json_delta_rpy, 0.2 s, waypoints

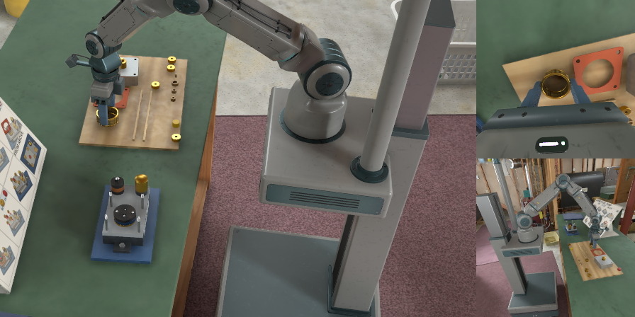R 588 -43 32, 0 0 -100, -5 -100 0, 57. Base. Camera 194 1416 1286, 2 -73 -68, -99 -10 8

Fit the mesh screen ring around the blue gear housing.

{"arm": {"position": {"x": 0.0, "y": -0.4, "z": 2.0}, "grip": 0.49}}
